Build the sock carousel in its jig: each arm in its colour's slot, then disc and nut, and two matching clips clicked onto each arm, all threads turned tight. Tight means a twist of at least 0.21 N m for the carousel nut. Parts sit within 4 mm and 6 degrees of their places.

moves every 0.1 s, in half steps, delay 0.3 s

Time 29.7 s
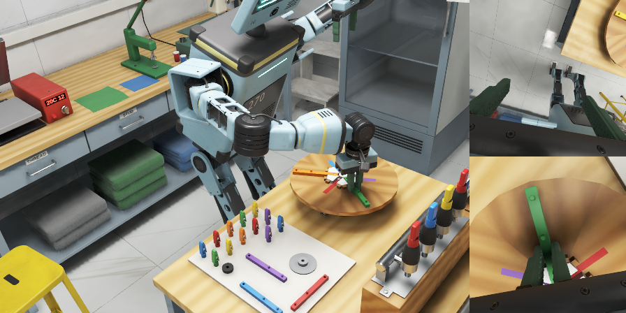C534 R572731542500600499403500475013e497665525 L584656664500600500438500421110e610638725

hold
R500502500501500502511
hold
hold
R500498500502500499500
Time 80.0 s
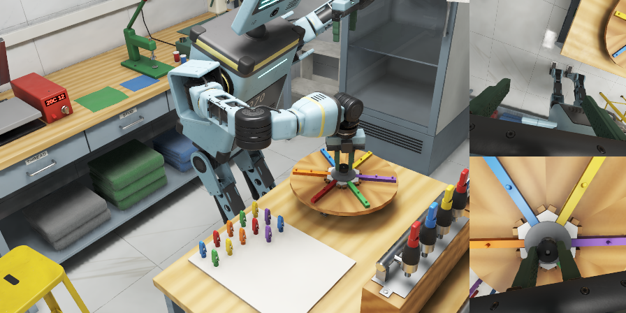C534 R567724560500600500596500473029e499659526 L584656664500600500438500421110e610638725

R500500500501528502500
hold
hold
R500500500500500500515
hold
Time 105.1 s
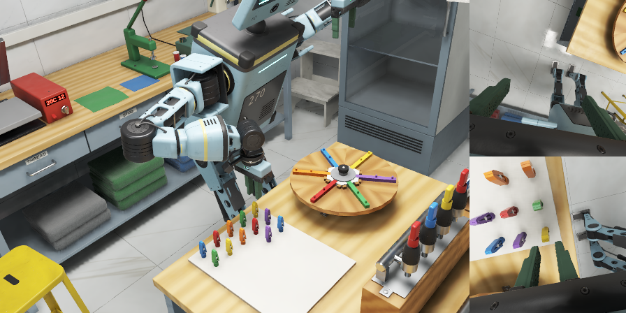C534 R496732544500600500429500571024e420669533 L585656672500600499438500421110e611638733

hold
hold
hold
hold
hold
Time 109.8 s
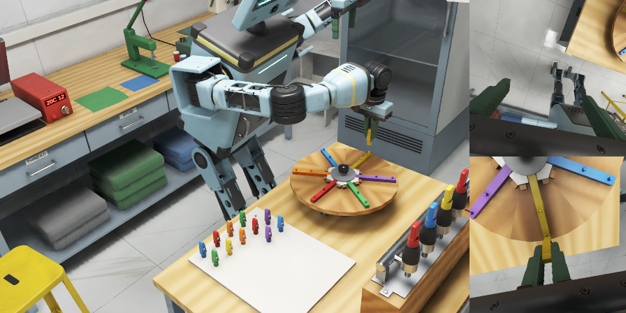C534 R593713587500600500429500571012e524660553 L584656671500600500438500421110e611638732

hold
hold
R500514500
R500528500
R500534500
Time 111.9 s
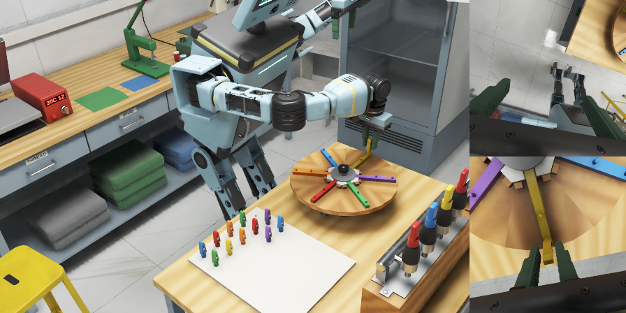C534 R593722586500600500430500571024e524664552 L585656671500600500438500421110e611638732

R502468499
R499446498
R490434495498500501500
R466450479
R439476463500500500500
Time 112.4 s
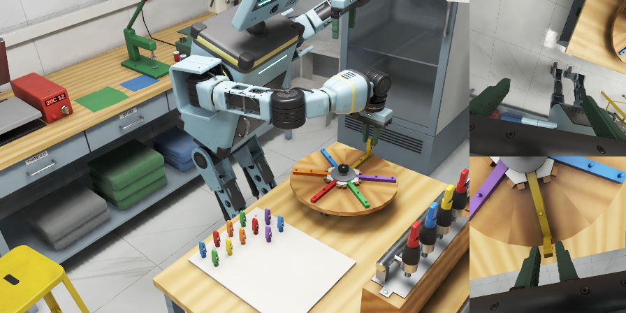C534 R592715586500600501430500571024e523661552 L584656671500600500438500421110e611638732

R414504448
R402522440e413504428
R399532440
R398534441
R398534441
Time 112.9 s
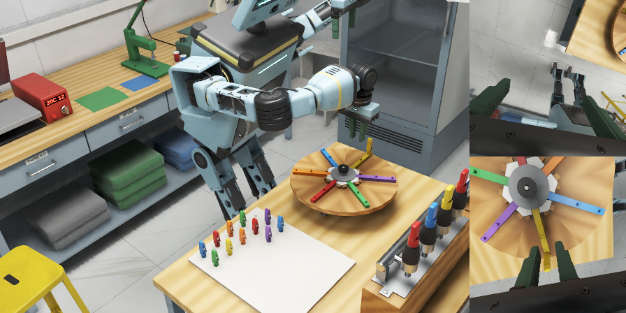C534 R575710576500600500430500571024e508658538 L584656670500600500438500421110e611638732

R399534440
R400534441
R400534441
R399534440e382512484
R399532440
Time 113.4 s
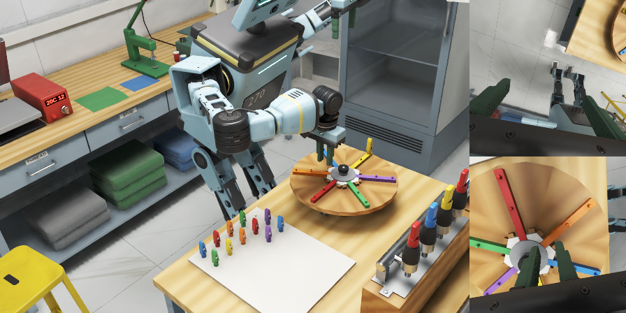C534 R547720559501600500430501571024e478663525 L584656671500600500438500421110e611638732

R400532441
R400534441
R407530443
R417526451500498500500
R440520465
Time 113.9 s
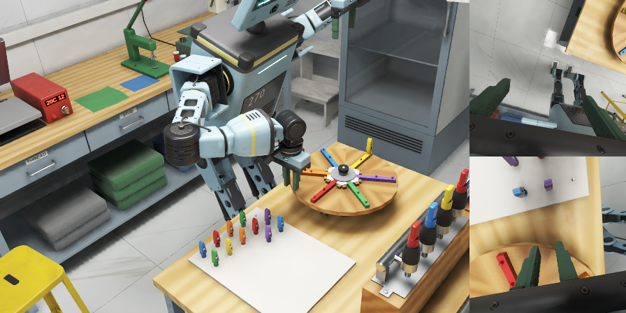C534 R519729543500600500430500571024e445668524 L584656671500600500438500421110e611638732

R465512478
R485506489
hold
hold
hold
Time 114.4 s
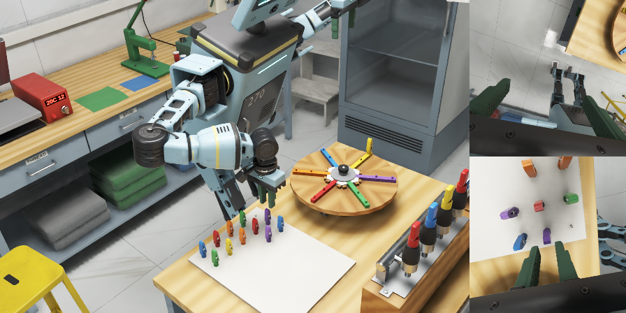C534 R505734534501600500429500571024e428670529 L584656671500600500438500421110e611638732

R500512500
R502526499
R502542499
R500550500
R498540501
R500524500
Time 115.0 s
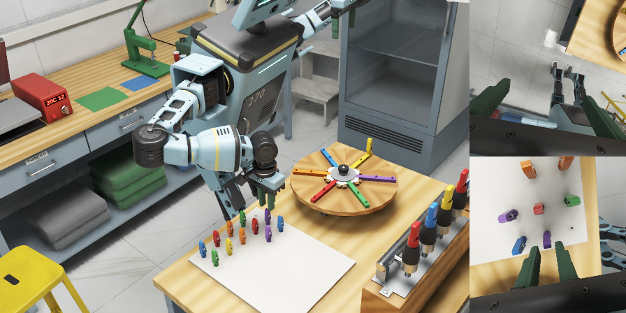C534 R505737534500600500429500571024e429671528 L584656671500600500438500421110e611638732

R500510500
hold
hold
R500500500500502500476
hold
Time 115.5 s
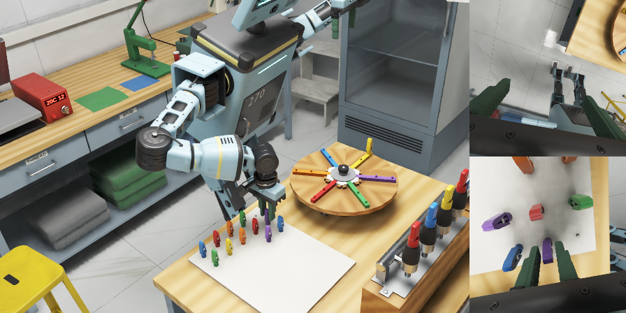C534 R505745534500600500429500571024e430672528 L584656671500600500438500421110e611638732

hold
hold
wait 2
R500482500
R503460500
R508428501e504476499
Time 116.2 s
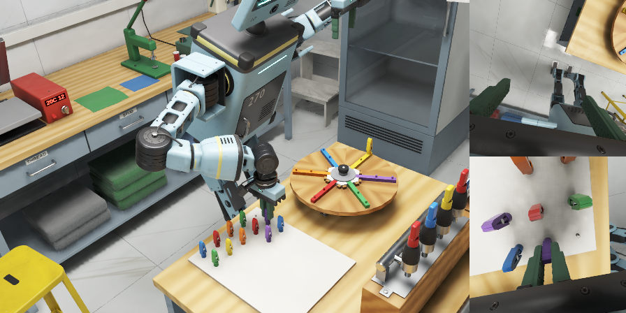C534 R505745534500600500430500571012e430672528 L584656671500600500438500421110e611638732

R520404504501502502500
R550402509500512500500
R581418514500522500500
R608448517500534503500
R625474521500542503500
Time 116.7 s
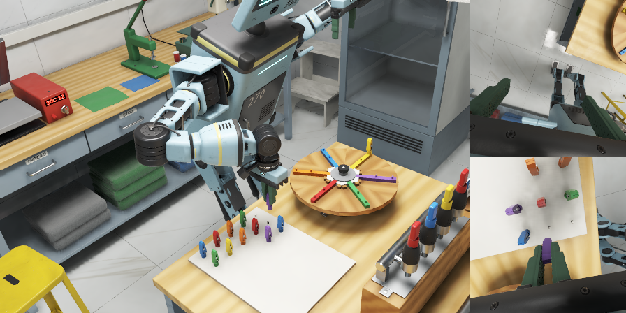C534 R510725535501600500433501574012e434667526 L584656671500600500438500421110e611638732

R629484523500544500500
R629486523499544498500e627484505
R629488523499546498500e626482517
R629488523499546498500
R629490523499546498500
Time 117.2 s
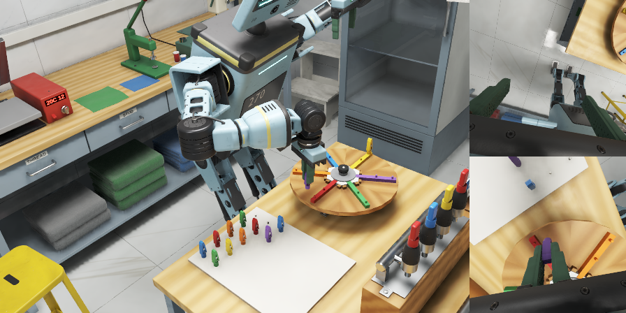C534 R543716541499600500465499594012e469662523 L584656671500600500438500421110e611638732

R630488521497544497500
R629488520499544498500
R626488520499544498500
R611494517499534498500
R597500513499522498500
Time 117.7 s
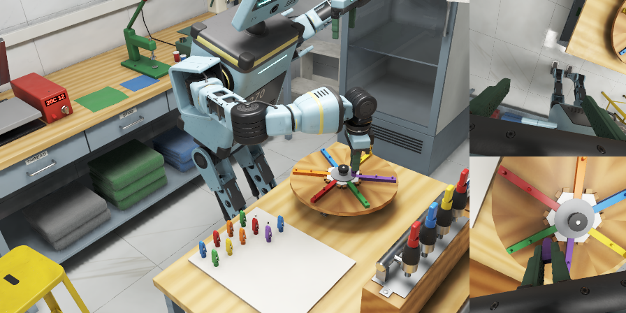C534 R579712547499600501507500600012e503659535 L584656671500600500438500421110e611638732

R572506509497512497500
R544514504
R520516498499500498500
R506510498
hold
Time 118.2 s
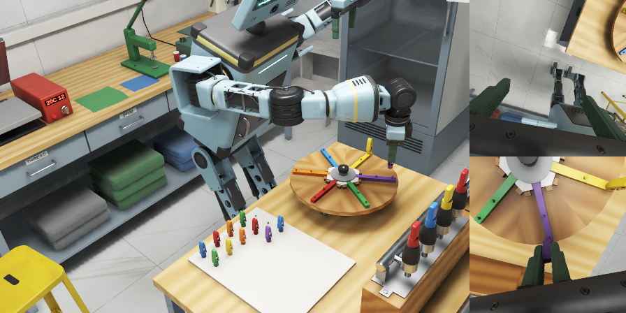C534 R601712551500600500526500597012e524661554 L585656671500600500438500421110e611638732

hold
hold
R502502499
R502514499
R500528500500502500500
R499534498
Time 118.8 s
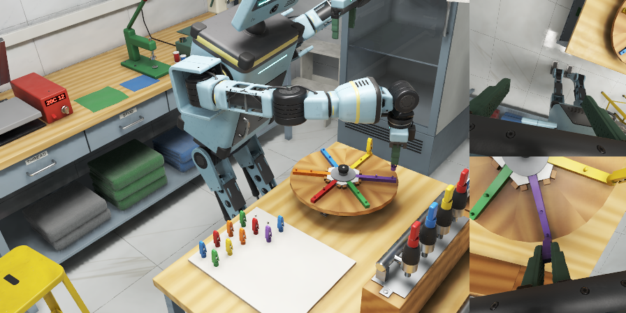C534 R602713551500600500526500597012e525661555 L584656671500600500438500421110e611638732

R500532500
R498528501
R498524501
R500522500
R500530500
